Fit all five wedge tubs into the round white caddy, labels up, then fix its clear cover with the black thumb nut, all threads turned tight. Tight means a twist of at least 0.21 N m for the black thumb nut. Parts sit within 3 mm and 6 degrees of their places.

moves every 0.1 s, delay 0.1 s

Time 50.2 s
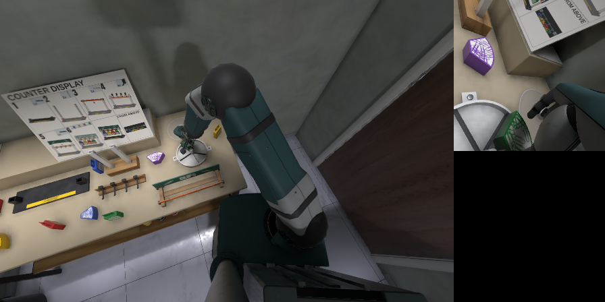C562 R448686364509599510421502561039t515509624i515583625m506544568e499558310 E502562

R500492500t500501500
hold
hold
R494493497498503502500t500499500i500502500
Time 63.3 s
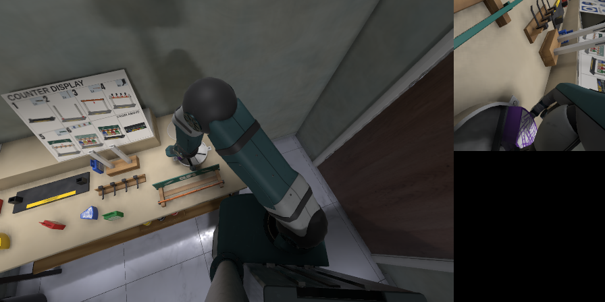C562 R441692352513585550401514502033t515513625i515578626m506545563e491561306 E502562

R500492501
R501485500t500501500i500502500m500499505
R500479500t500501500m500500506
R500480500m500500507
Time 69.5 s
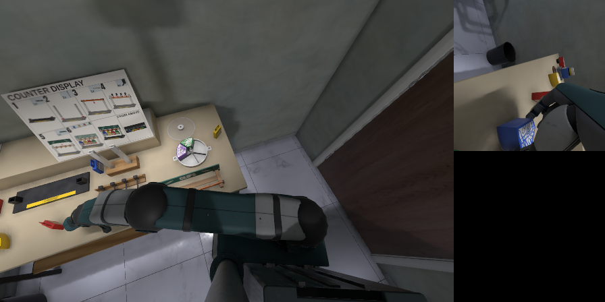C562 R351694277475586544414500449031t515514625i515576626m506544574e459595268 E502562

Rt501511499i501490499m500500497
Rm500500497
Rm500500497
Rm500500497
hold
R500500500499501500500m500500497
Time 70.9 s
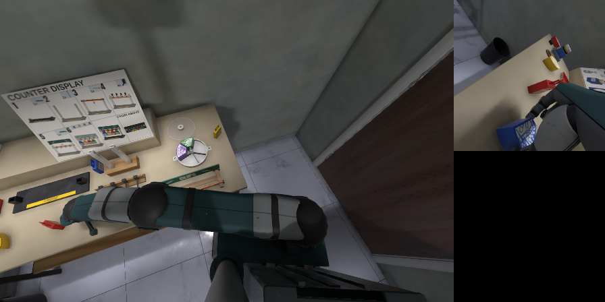C562 R351694278492596527404500473030t515515624i515575626m506544563e459599269 E502562

R500500501491512498500
R500500501493509499500
R500500500499502500500
R500500499505494501500
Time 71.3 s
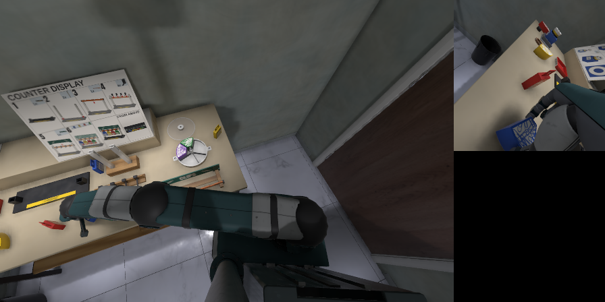C562 R351694278499599514400500490029t515515624i515575626m506544563e458601270 E502562

R501500498508490501500
R501500498508489502500
R501500498508489502500
R501499498508490502500
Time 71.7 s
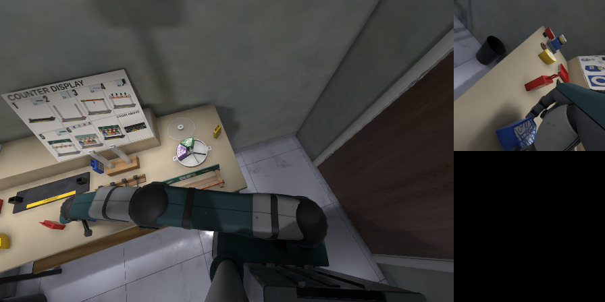C562 R351694278495597523402500478030t515515624i515575626m506544563e458600269 E502562

R500493499505494502500
R501485500
R501471500
R503460501
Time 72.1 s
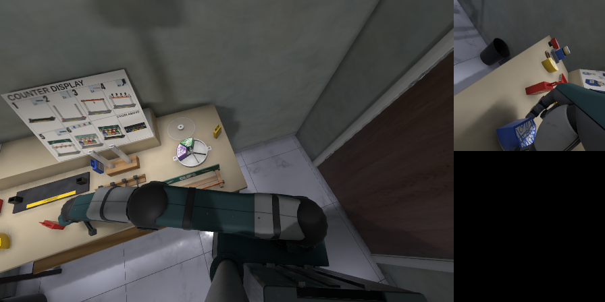C562 R351691277490595529405500469030t515515624i515575626m506544563e459596269 E502562

R510454506500501499500
R518456512500502499500
R529464518500503500500
R538475523500505500500
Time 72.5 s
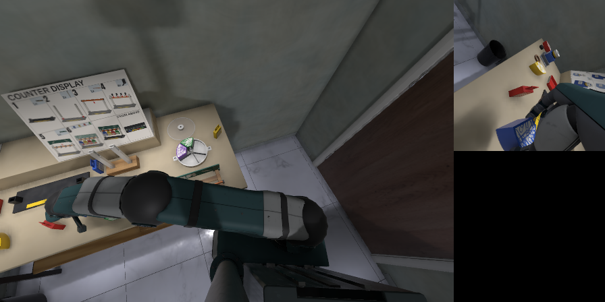C562 R355673280491595530405500470029t515515624i515575626m506544563e464580270 E502562

R543485527499506499500
R544492529500506499500
R545496530500506499500
R546498530500506499500
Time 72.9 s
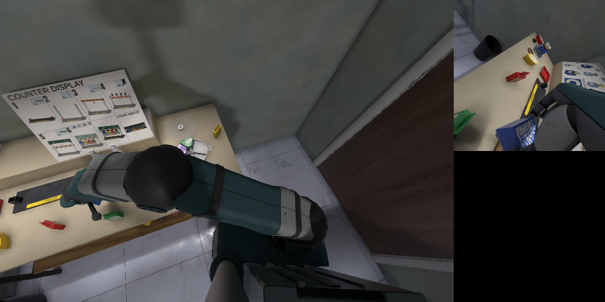C562 R372665290492595530403499478029t515515624i515575626m506544563e475563273 E502562

R546500530500507499500
R546502530500507499500
R545504530500508499500
R545504530500508499500
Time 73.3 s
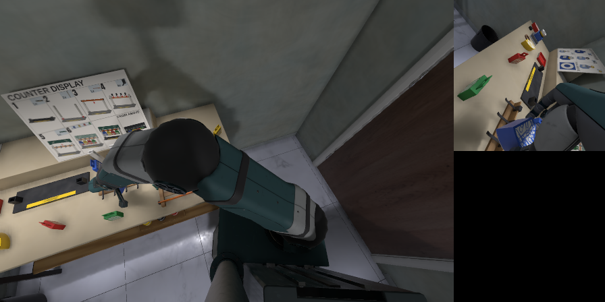C562 R392665302495595530401499487029t515515624i515575626m506544563e484553278 E502562

R545504530500508499500
R546505530500509500500
R546506530500509500500
R545507530500509499500
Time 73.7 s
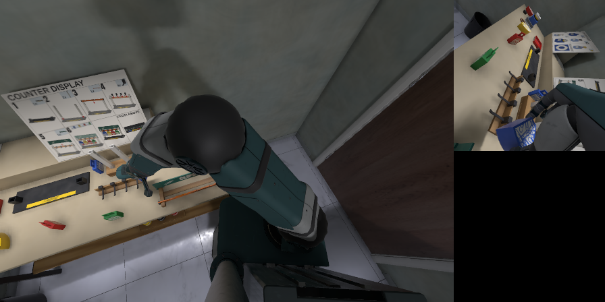C562 R411667314499595530400499499029t515515624i515575626m506544563e492547282 E502562

R545508530500510499500
R545509530500510499500
R545509530500511499500
R545510530500511500500
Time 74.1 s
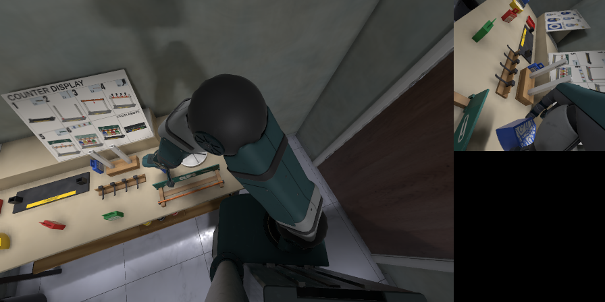C562 R431670326504595530401500513029t515515624i515575626m506544563e499545287 E502562

R545511530500511500500
R545513530500511499500
R544517529500511500500
R541520527501511500500
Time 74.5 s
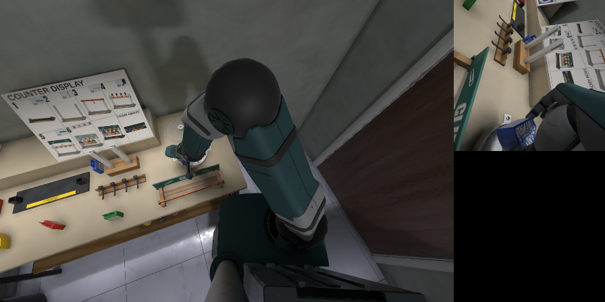C562 R450675338509596528405500530029t515515624i515575626m506544563e503545294 E502562

R530521520500508500500
R518518513500505499500
R509511507
hold
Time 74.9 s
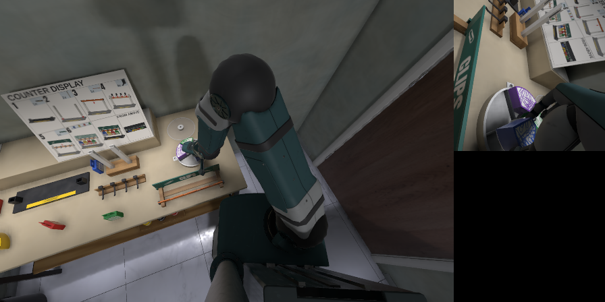C562 R462684345512596527409500541029t515515624i515575626m506544563e503549302 E502562

hold
hold
hold
R501502501500501501500
R501504501
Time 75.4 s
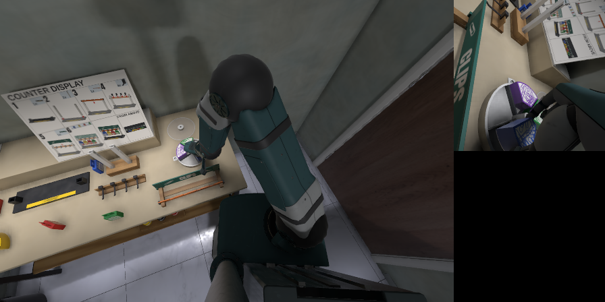C562 R463685346513595527409500542029t515515624i515575626m506544563e503550303 E502562

R501505500
R501505500500501501500
R501506500
R501506501
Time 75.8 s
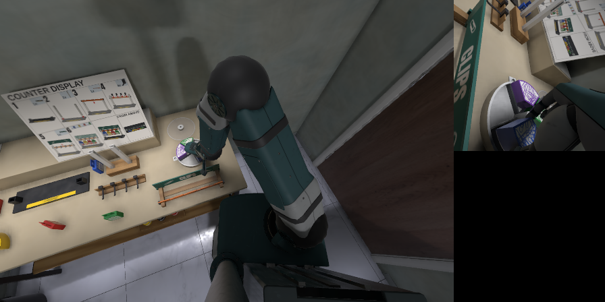C562 R463687346512596527410499543029t515515624i515575626m506544563e502551305 E502562

R500506501
R500505500
R500505499
R500505500
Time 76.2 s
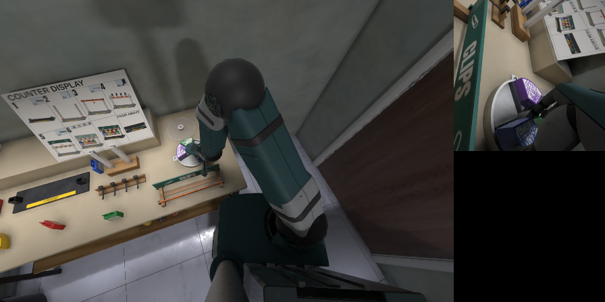C562 R463689347512596527410499543029t515515624i515575626m506544563e501553306 E502562

R500506500
R501505500
R501504500
hold
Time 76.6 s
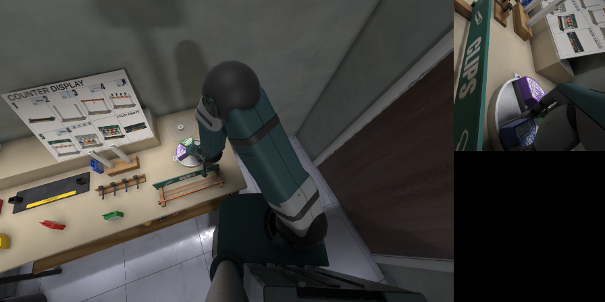C562 R463692347512596527410499543029t515515624i515576626m506544563e500555308 E502562

R500501499
hold
hold
R500499500t500508499i500492499m500501500
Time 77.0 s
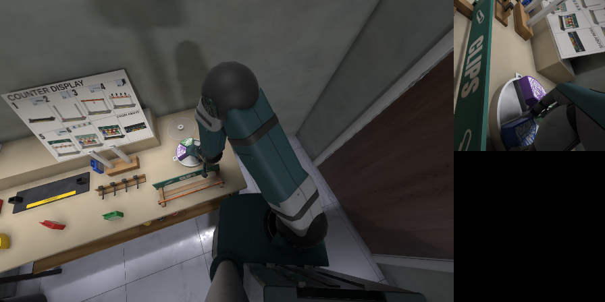C562 R463692346511596527410499543029t515515624i515576626m506544563e499556308 E502562

Rt500503500i500497500
R500498500t500499500i500501500m500499500
R500498500t500497500i500503500m500499500
R501496500t500495500i500505500
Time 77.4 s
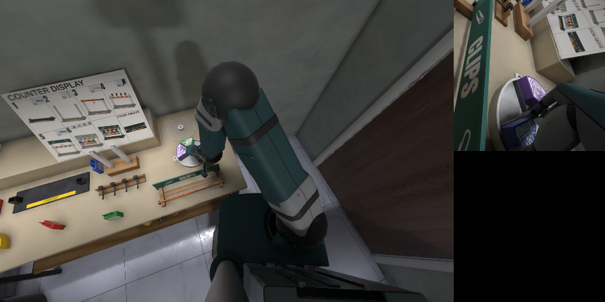C562 R463692347511596527410499543031t515514625i515577626m506544563e499555308 E502562

R501493500t500496500
R500486500t500499500i500503500m500500503
R500480500t500501500m500500506
R500480500m500501507
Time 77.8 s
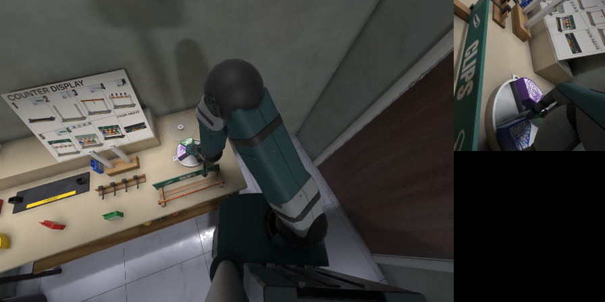C562 R463689346512596527410499543037t515510625i515581626m506544563e501553306 E502562

R500483500m500500506
R500490500m500500505
Rm500500504
hold
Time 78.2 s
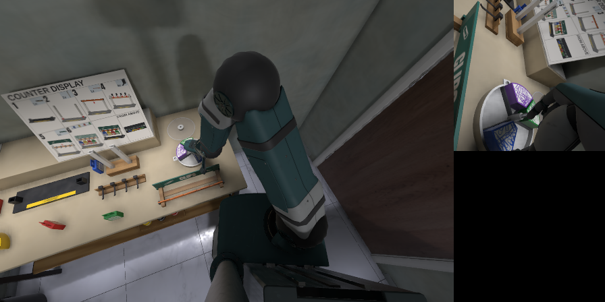C562 R463682347511596527410498543036t515512624i515582626m506543571e505548302 E502562

hold
R492496491499498500500
R482492480499495500500
R472489470499492501500
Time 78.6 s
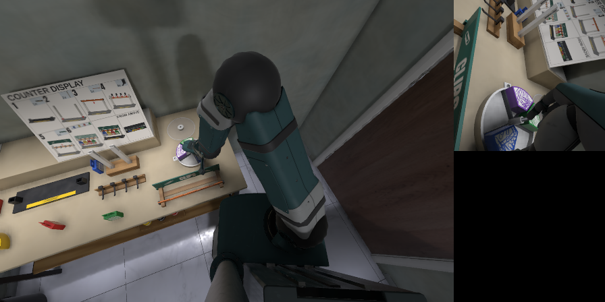C562 R461681344511596526409499541036t515512624i515582626m506544574e505547300 E502562

R466487464498490501500
R463486461498488500500
R462486460499488500500
R462486459499488501500
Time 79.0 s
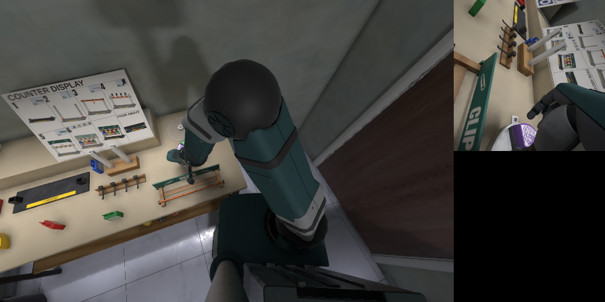C562 R447675329507596526404499527036t515512624i515582626m506544574e503544292 E502562

R462486459499489501500
R462487458498489500500
R461487458498489500500
R461488458498490501500
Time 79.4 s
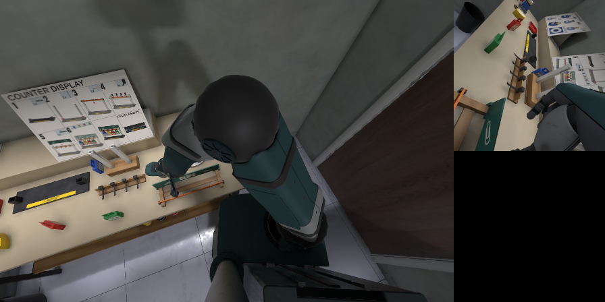C562 R431669313502597525401500510036t515512624i515582626m506544574e500542283 E502562

R462488458499490501500
R462489458499490500500
R463491459498491500500
R471496467498494500500
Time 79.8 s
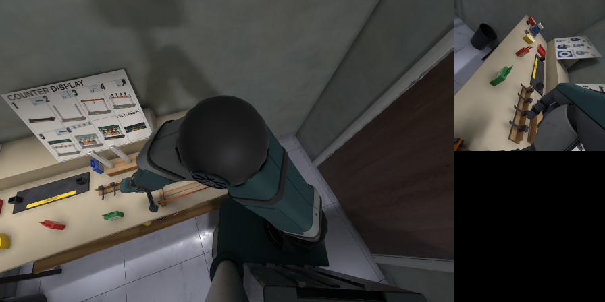C562 R415665296498597524400500495036t515512624i515582626m506544574e497543276 E502562

R480500477498497500500
R489501487
hold
hold
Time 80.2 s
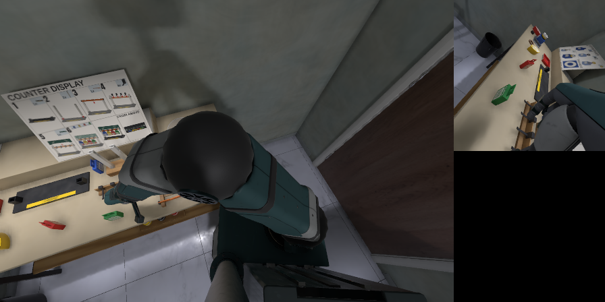C562 R407664288498598522400500491036t515512624i515582626m506544574e493545272 E502562

hold
hold
B499500496
B496500490
B493500483
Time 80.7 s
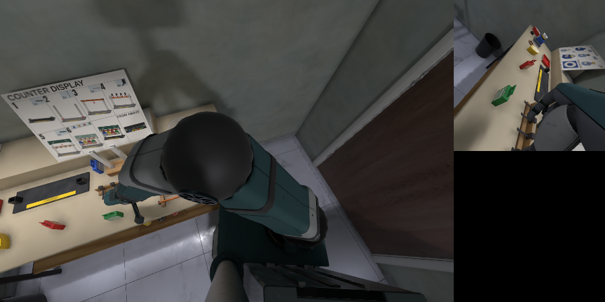C562 R407664288497598522400499491036t515512624i515582626m506544574e493545272 E502562

B490500476
B487500469
R501500501 B484501463
B481501456
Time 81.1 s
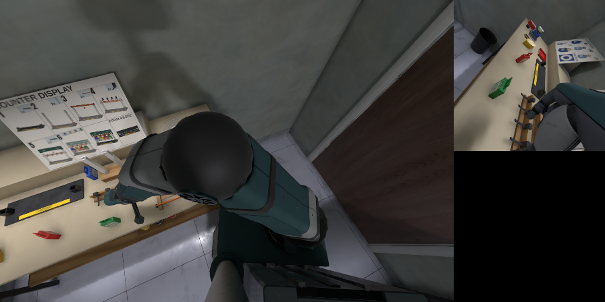C562 R407664288497598521400499491036t515512624i515582626m506544574e493545272 E502562

B479501451
B476501446
B474501440
B472502435
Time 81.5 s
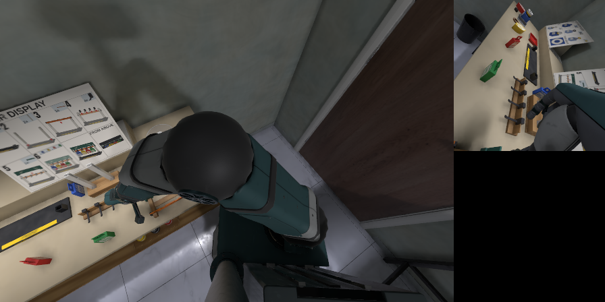C562 R407664288497598522400499491036t515512624i515582626m506544574e493545272 E502562

R500499501 B471502430
B469502428
R500500500 B467502425
B466503421
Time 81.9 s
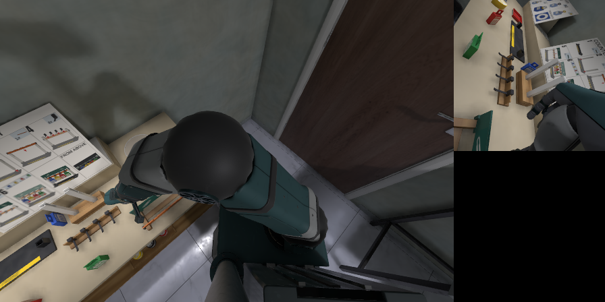C562 R407664288497598522400499491036t515512624i515582626m506544574e493545272 E502562

B465503418
B465503418
B464503417
B464503416
